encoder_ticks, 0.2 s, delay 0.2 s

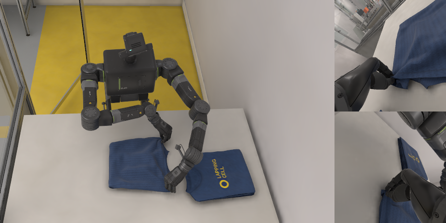R joints 102 6 -94 108 59 -63 47, 400 152 827, 10 -6 -99, 47 89 -1, 0, tips 13 39 125, 22 52 126, 3 50 127, -12 47 121, -28 49 109. L joints 92 24 -74 49 104 -60 -53, 708 130 827, 14 -5 -99, -39 92 -10, 0, tips 15 -43 124, 20 -55 126, 6 -49 126, -13 -47 122, -27 -49 110. Torso joints 171. Base. Camera 1565 -170 2465, -63 17 -76, 18 98 8
3207,2112,977,3281,2722,1330,2580,0,13,39,125,22,52,126,3,50,127,-12,47,121,-28,49,109,3090,2324,1202,2603,3234,1368,1448,0,15,-43,124,20,-55,126,6,-49,126,-13,-47,122,-27,-49,110,171,0,0,2048

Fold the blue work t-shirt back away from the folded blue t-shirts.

3203,2101,979,3270,2719,1329,2587,0,17,59,118,20,42,122,4,42,123,-12,48,121,-28,50,109,3089,2329,1206,2600,3234,1366,1445,0,20,-77,106,19,-33,116,5,-38,120,-13,-47,122,-27,-49,110,171,0,0,2048
